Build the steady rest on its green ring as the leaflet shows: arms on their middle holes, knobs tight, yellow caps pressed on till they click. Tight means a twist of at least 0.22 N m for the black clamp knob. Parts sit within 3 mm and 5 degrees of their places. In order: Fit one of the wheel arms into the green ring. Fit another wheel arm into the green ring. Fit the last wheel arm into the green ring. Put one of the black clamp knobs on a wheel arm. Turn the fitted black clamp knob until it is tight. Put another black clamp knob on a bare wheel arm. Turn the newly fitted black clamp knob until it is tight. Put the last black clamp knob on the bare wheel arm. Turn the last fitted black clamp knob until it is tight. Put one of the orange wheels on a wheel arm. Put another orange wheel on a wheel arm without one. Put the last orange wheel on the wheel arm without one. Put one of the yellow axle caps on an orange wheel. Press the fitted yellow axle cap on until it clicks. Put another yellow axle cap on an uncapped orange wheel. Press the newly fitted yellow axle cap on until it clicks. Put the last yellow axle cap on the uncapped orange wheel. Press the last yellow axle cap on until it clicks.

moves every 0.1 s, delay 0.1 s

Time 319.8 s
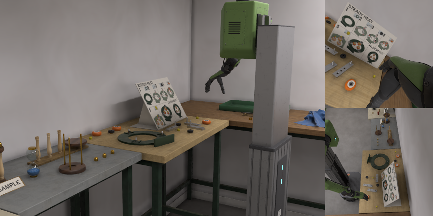C511 R583586843500600500417500555096t515488623i521606624m504606625r487607622e640481804

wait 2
Ri501500500r500489501
Ri502500500m501500500r500458494
Rm502500500r502436467
Rm502500500r503448447
Ri501500500r502476456
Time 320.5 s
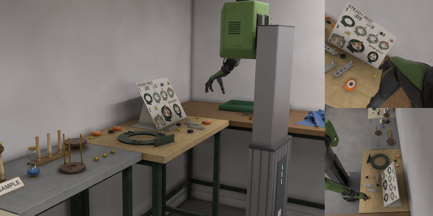C511 R583586843500600500417500555096t515488623i523605624m505606625r488565615e640481804

Rr501496478
Rr500499493
Rt500501500i500499500m500499500r500500495
R500501494501501503500t500509501i500488501m500491500
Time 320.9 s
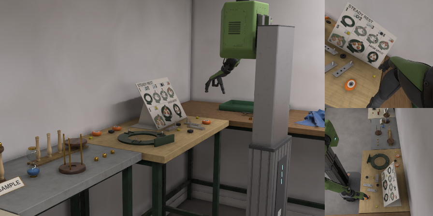C511 R583586843500600500417500555096t515488623i524605624m506606625r490540570e640481804

R499504486503502507500t500511501i500485501m500488500
R493506476504504512500t500515501i500487500m500488500
R483506466505505516500t500512500i500489500m500488500
R474505467507506516500t500513500i500489500m500488500
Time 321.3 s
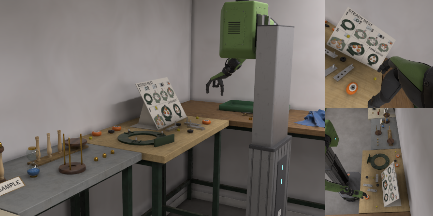C511 R581587837490599504419490558079t515499624i524591625m506595625r490540567e651489798

R469505476510508514500t500507500i500494500m500488500
R468509486510510509500t500506500i500496500m500495500
R469516494509512504500t500501500i500499500m501500500
R469526497506513499500t500509500i500495500m500498500r500500498
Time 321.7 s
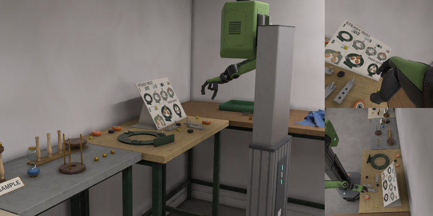C511 R569590827472594518431467564056t515510624i524582625m506582625r490540567e662522779

R468535496502512494500t500502500i500499500m500498500r500500499
R465537489498508491500t500508500i500496500m500495500r500500499
R461535481494503490500t500498500i500502500m500499500r500500501
R459529474493500491500
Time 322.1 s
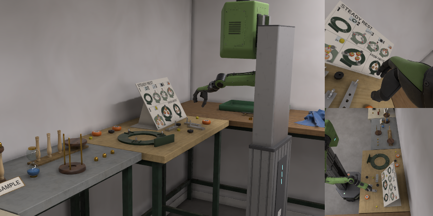C511 R555603825483595525440469574049t515516624i524579625m506580625r490540565e643554760

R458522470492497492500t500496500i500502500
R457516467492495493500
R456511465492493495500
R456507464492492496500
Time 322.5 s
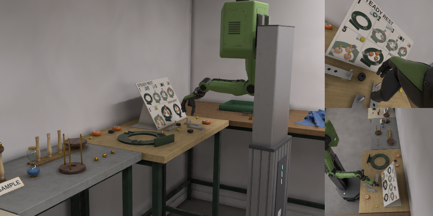C511 R539613814493599515435484574051t515514624i524580625m506580625r490540566e619565749

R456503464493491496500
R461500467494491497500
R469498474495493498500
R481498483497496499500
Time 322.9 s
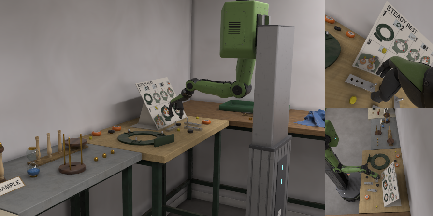C511 R519616797499600503425498566052t515513624i524580625m506580625r490540566e601567741

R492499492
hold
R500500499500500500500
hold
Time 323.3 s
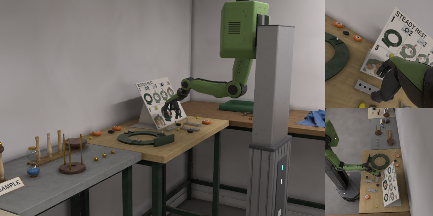C511 R514615793500600500422500563052t515513624i524580625m506580625r490540566e596567739

R497507497500499500500
R493519492500497500500
R493527491500496500500
R497529495
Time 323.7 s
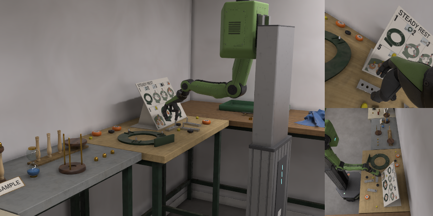C511 R513619791500600500421500561052t515513624i524580625m506580625r490540566e595567738

R499522498
hold
R500501500
hold
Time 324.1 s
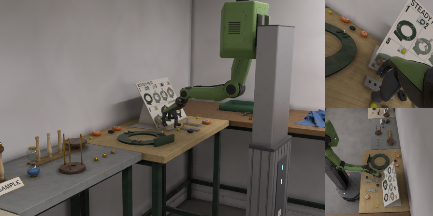C511 R512628790500600500419500559052t515513624i524580625m506580625r490540566e593567738

hold
R500501500
R500503500
R500505500
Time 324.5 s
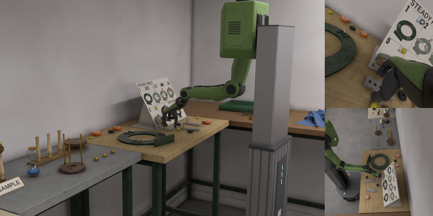C511 R512628789500600500419500559052t515513624i524580625m506580625r490540566e593567738

R500505500
R500506500
R500506500
R500505500
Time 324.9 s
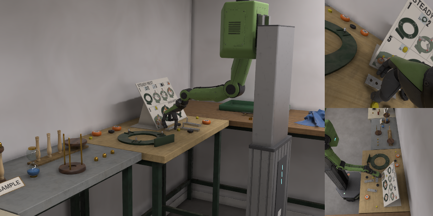C511 R512630790500600500419500559052t515513624i524580625m506580625r490540566e593567738

R500505500
R500506500
R500506500
R500500500
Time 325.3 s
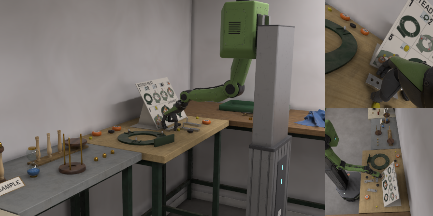C511 R512632790500600500419500559052t515513624i523580625m506579625r490540566e592567738

hold
Rm500501500
hold
R501500499
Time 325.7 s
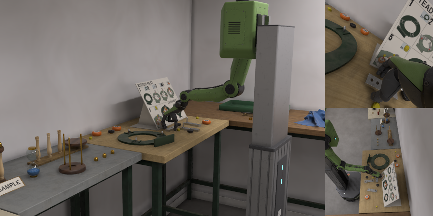C511 R512632790500600500419500559052t515513624i523580625m506580625r490540566e592567738

hold
Rt500503500i500498500m500498500
Rt500505500i500495500m500495500
R499500500t500505500
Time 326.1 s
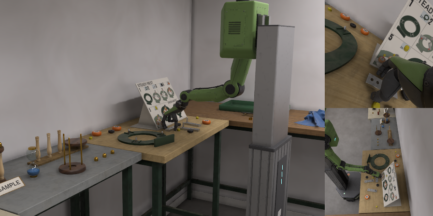C511 R512632790500600500419500559050t515514624i523579625m506580625r490540566e592567738

Rt500505500i500495500m500495500
Rt500504500i500495500m500495500
Rt500504500i500495500m500495500
Rt500504500i500495500m500495500
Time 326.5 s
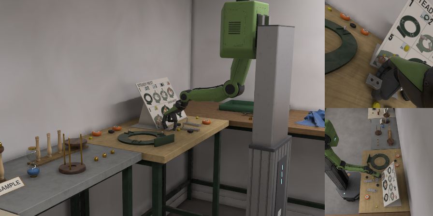C511 R512632790500600500419500559039t515519624i523573625m506574625r490540566e592567738

Rt500504500i500495500m500495500
Rt500505500i500495500m500495500
Rt500505500i500495500m500495500
Rt500505500i500495500m501500500
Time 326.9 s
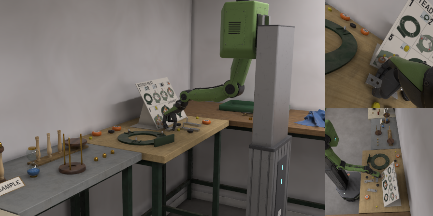C511 R512632790500600500419500559029t515523625i523567625m506568625r490540566e592567738

Rt500500499i500497500m500501500
Rt501512497i499495498m500495498r500500499
Rt502525492i498489496m499488495r500500497
Rt504536486i498483494m499483493
Ri498483494r500500497
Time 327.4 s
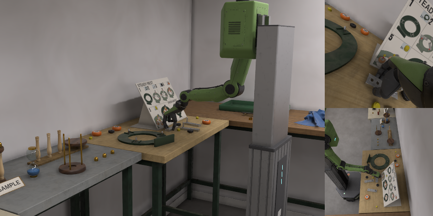C511 R512632790500600500419500559025t515526624i523565625m506567625r490540564e592567738

Rr500500497
R500499500
R499488500r500500497
R500475501
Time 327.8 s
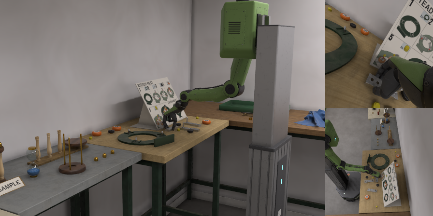C511 R512632790500600500419500559024t515527624i524565625m506566625r490541561e592567738

R507467508503501500500i498482494m499483493r500501497
R518467518506501500500
R528480528509501500500
R535495535511501500500r500501498
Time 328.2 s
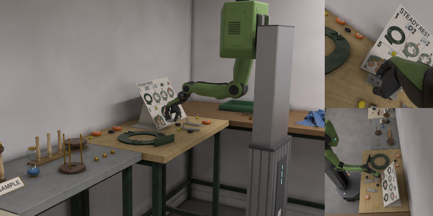C511 R517619795500600506420496560024t515527624i524565625m506566625r490541558e597568739

R539501538512501500500
R540499538513500500500
R540496537514498500500
R540493536514497500500
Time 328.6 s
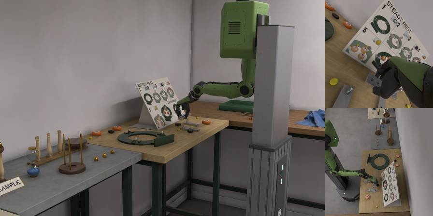C511 R533618812500597524420485558024t515527624i524565625m506566625r490542556e612567746

R540488536514495500500
R540484536515493500500
R539479534516491500500
R538474531516488500500
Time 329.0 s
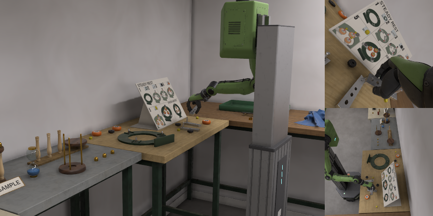C511 R550613828496590544416473547024t516527624i524565625m506566625r490542556e630561755

R534468526516484500500
R529463521516480499500
R522462512513477498500
R515464503510475498500
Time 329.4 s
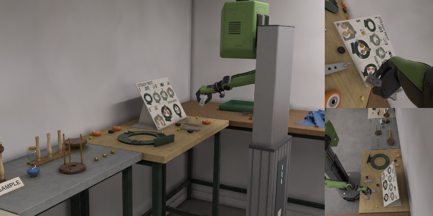C511 R564598839482577561407466516024t516527624i524565625m506566625r490542556e650545767

R508468493507473498500
R503471487504473497500
R501472484501473495500
R500473484499473494500
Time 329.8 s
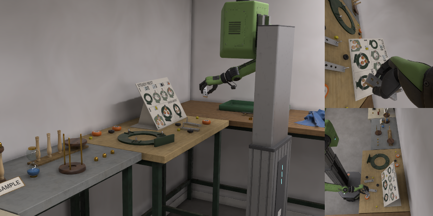C511 R567584835461573556408470475024t516527624i524565625m506566625r490542556e660521781

R499472488496473493500
R499469492493474491500t502533487m500484493r500501499
R496465497491477487500
R493461501490479484500
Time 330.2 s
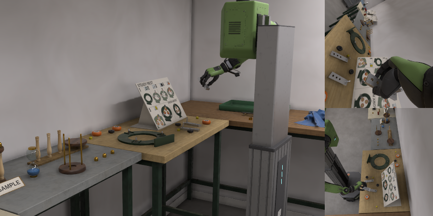C511 R566572829452582533422477442024t516527624i525565625m506566625r490543556e654494796

R489457503490481482500
R486453503491483480500
R482451500492485478500
R479451496493487477500
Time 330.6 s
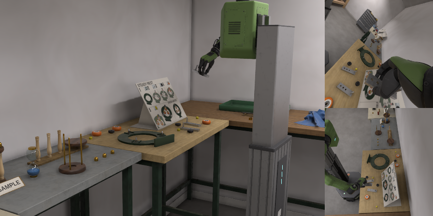C511 R562554829472595509436488424024t515527624i525564625m507566625r490543555e631468805

R480458493495489479500
R483469492497492484500
R490482494499496491500
hold
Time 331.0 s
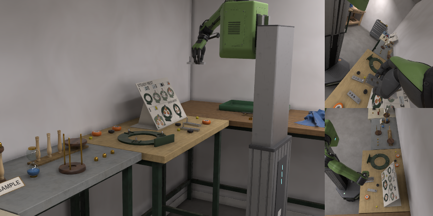C511 R555538826499600500446500416024t515527624i525564625m507566625r490543555e606452804

R502499500500500500500
Rt505533487i496482493
R500499500500500500500
B500500503
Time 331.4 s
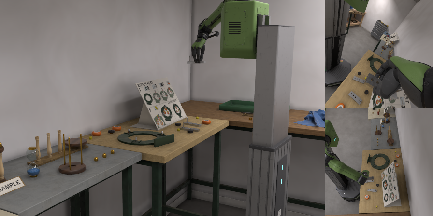C511 R555537826500600500446500416024t515527624i524565625m507566625r490543555e604451803

B500500508
B500500516
R500500500 B500500523
B500500530
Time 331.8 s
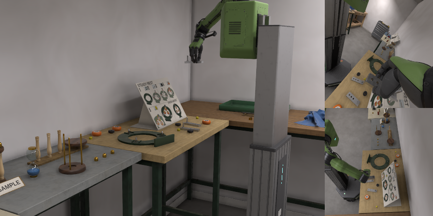C511 R551537825500600500448500415024t516526624i523565625m507566625r490543555e601451803

R498500499 B500500536
B500500542
B500500548
B500500554
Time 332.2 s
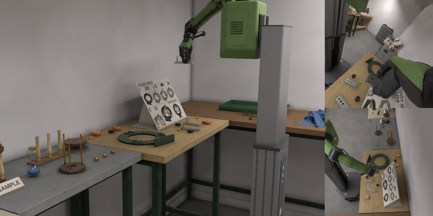C511 R534537818500600500459500409024t516526624i523565625m507566625r490543555e588451802

B500500559
Rt502533487 B500500564
R499499499 B500500569
B500500573
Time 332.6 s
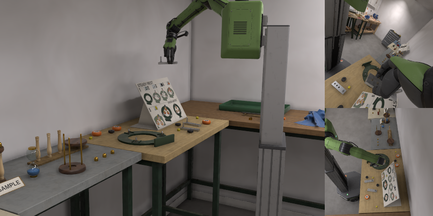C511 R510537804500600500476500403024t516526624i523565625m507566625r490543555e566451799

B500500575
B500500578
B500500581
B500500583
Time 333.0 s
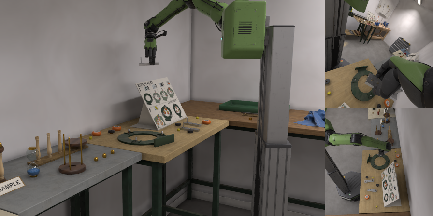C511 R483537779500600500499500400024t515526624i523565625m507566625r490543555e540451788

B500500584
B500500585
B500500585
B500500584
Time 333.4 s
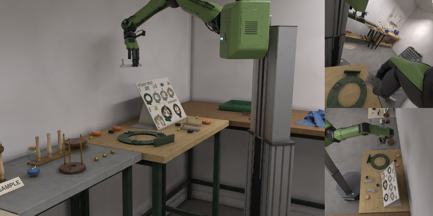C511 R462537747500600500525500403024t515526624i523565625m507566625r490543555e515451770

R501499499 B500500582
B500500581
B500500579
B500500576
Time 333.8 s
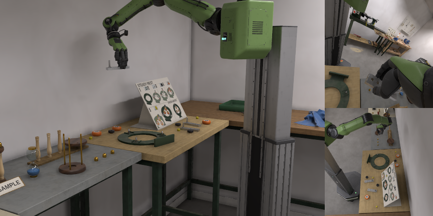C511 R450537711500600500548500412024t515526624i523565625m507566625r490543555e495450746

B500500572
B500500567
B500500563
B500500558
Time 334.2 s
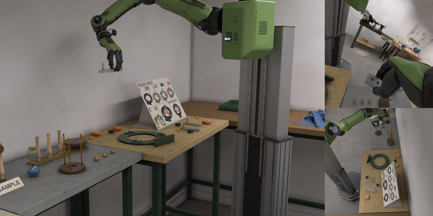C511 R447537678500600500565500424024t515526624i523565625m507566625r490543555e483450721

B500500553
B500500548
R500500501 B500500542
B500500535
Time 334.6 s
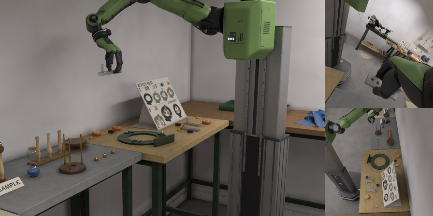C511 R449537654500600500576500435024t515526624i523565625m507566625r490543555e478450702

B500500528
B500500522
B500500515
R500499501 B500500508
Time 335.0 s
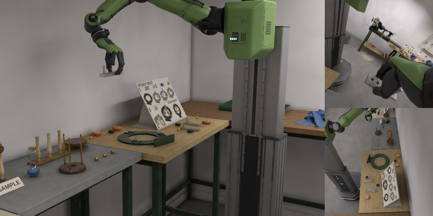C511 R451537642500600500581500442024t515526624i523565625m507566625r490543555e477451691

B497500500
B489500491
B477500480
B465501471
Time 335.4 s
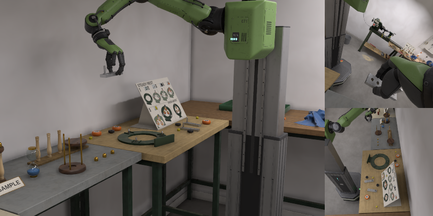C511 R452538643500600500581500442024t515526624i523565625m507566625r490543555e478451692

R504497506 B455502463
R504497506 B447502457
R502498503 B441503454
B437503450
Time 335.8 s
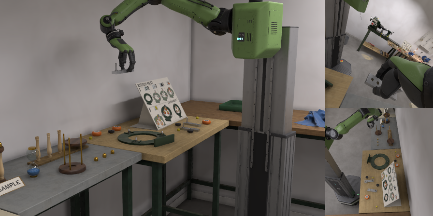C511 R462537680500600500573500432024t515526624i523565625m507566625r490543555e491451719

B435503450
B436503451
B439503452
B445502457
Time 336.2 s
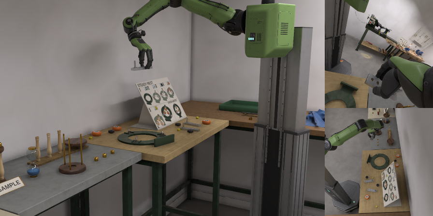C511 R482537722500600500562500422024t515526624i523565625m507566625r490543555e516451756

B453502464
Rt502533487i499483494 B463501471
B475501480
R497501496 B487501490
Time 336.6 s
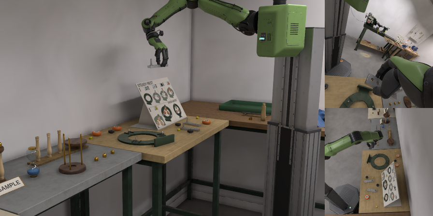C511 R500537749500600500554500416024t515527624i523565625m507566625r490543555e539451782

R497501496
R497501496
hold
hold
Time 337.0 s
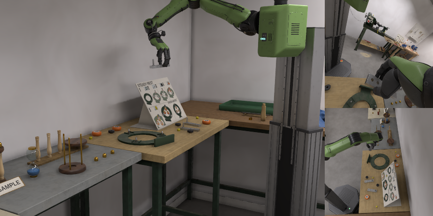C511 R501537750500600500553500415024t514527624i524564625m507566625r490543555e543451785

hold
R504498496500506500500t505533487m498483492 B500500500
R503499489500512500500
R503500486500513500500
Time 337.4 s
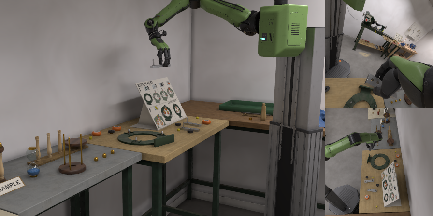C511 R502537749500600500548500412024t514527624i524564625m506566625r490543555e543450786

R503500486500512500500
R503499491
R502498497499502500500
hold
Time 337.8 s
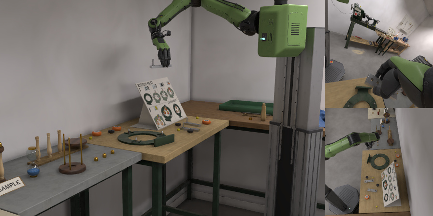C511 R503537745500600500536500407024t515526624i524565625m505566625r490543555e545448788

hold
R499500500500500500500
R500502500
R501505500e500506500
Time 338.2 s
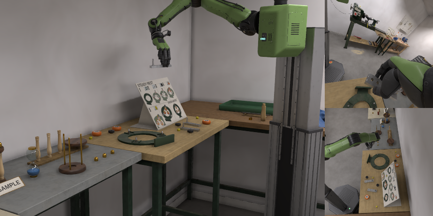C511 R503537745500600500535500406024t515526624i524565625m505566625r490543555e545448788

R501509499e500510500
R500513499e501514500
R499516500e500517500
R499519500e500520500
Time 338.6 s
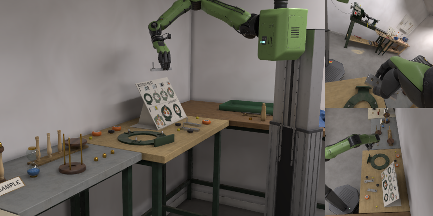C511 R503542745500600500535500406024t515526624i524565625m505566625r490543555e545452788

R500523499e500522500
R500526499e499523500
R500527500e499524500
R500525500e500523500
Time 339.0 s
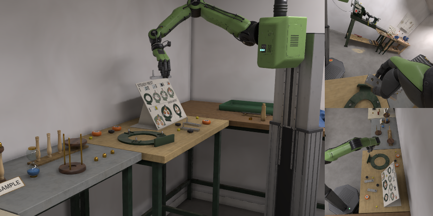C511 R503553745500600500535500406024t515526624i524565625m505566625r490543555e545462788

R500522499e500522500
R500522499e500522500
R500522499e500522500
R500522499e500522500
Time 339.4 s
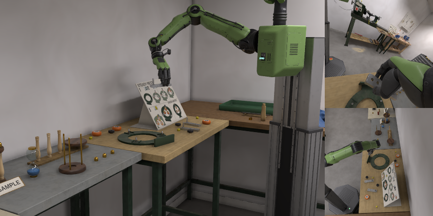C511 R503563745500600500535500406024t515526624i524565625m505566625r490543555e545472788

R499522499e500522500
R499522499e500522500
R500522499e500522500
R500522499i497482494e500522500
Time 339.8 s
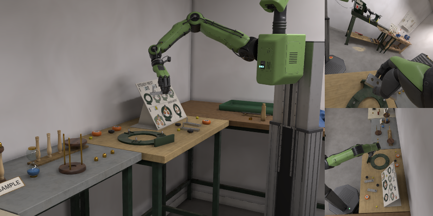C511 R503573745500600500535500406024t515526624i524565625m505566625r490543555e545482788

R500522499e500522500
R499523500e500522500
R499523500e500522500
R500523499e500522500
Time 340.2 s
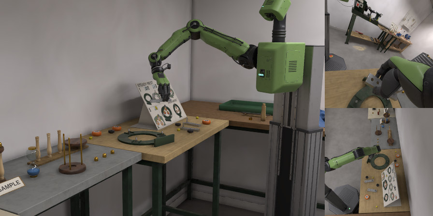C511 R503583745500600500535500406024t515527624i523565625m505566625r490543555e545492788

R500522499e500522500
R500521499e500522500
R499522499e500522500
R499522499e500522500
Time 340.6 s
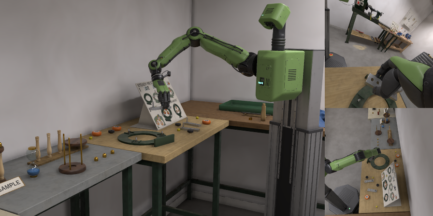C511 R503593745500600500535500406024t515527624i523565625m505566625r490543555e545502788

R500522499e500522500
R500522499t503532488i498481493e500522501
R500522500e500522501
R500523500e500523501
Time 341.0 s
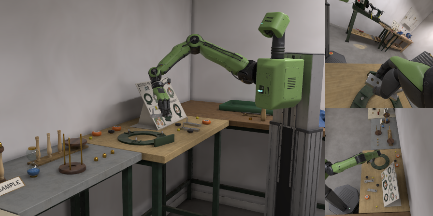C511 R503603745500600500535500406024t515526624i524565625m505566625r490543555e545512788

R500523499e500522500
R500522499e500522500
R499519499e500521500
R499516500e501520501
